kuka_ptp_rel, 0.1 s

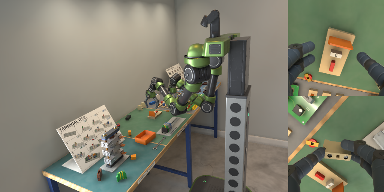R joints -3 3 133 -27 -103 -151, 458 -254 121, 0 0 -100, -76 65 0, 29, tips 0 -24 145, 12 16 144, -12 28 147. L joints -36 33 87 -26 -89 -141, 595 -100 115, -1 -2 -100, 99 17 -2, 68, tips 0 43 146, 12 -42 147, -12 -42 146. Torso joints 577. Base. Camera -293 1404 779, 51 -80 -31, -86 -51 -10

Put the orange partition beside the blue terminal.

R: GRIP(14.3)
L: PTP_REL {A1 -0.09, A2 0.25, A3 -0.80, A4 -0.20, A5 0.30, A6 0.15}
L: GRIP(67.7)
